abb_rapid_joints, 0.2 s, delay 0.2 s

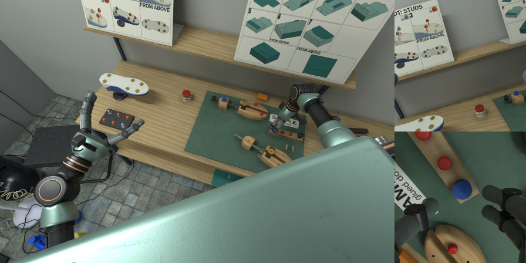R joints 6 38 65 40 -76 -128, 410 -536 87, 0 0 -100, -38 92 0, 44, tips 0 -31 145, 12 30 147, -12 30 147. L joints -21 8 124 92 -40 -5, 467 98 427, 71 -70 10, -65 -70 -31, 126, tips 0 75 145, 12 -74 147, -12 -74 147. Torso joints 920. Base. Camera 113 -22 863, 44 -15 -88, -33 -95 0
T_ROB_R: MoveAbsJ [5.6,38.2,64.9,39.5,-75.9,-128.4], vmax, fine, tool0;
T_ROB_R: g_MoveTo 43.9;
T_ROB_R: Set_thumb [0.0,-31.0,145.5];
T_ROB_R: Set_index [11.5,29.8,146.6];
T_ROB_R: Set_middle [-11.5,30.2,147.1];
T_ROB_L: MoveAbsJ [-20.6,8.5,123.7,92.2,-39.9,-5.2], vmax, fine, tool0;
T_ROB_L: g_MoveTo 126.1;
T_ROB_L: Set_thumb [0.0,75.1,145.4];
T_ROB_L: Set_index [11.5,-74.1,146.5];
T_ROB_L: Set_middle [-11.5,-74.1,146.5];
Set_torso [920.4];
Set_base [0.0,0.0,0.0];

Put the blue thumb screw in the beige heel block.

T_ROB_R: MoveAbsJ [8.5,34.5,56.5,35.9,-70.4,-132.3], vmax, fine, tool0;
T_ROB_R: g_MoveTo 44.2;
T_ROB_R: Set_thumb [0.0,-31.6,144.7];
T_ROB_R: Set_index [11.5,30.1,146.3];
T_ROB_R: Set_middle [-11.5,30.1,147.2];
Set_base [0.1,-0.1,0.0];
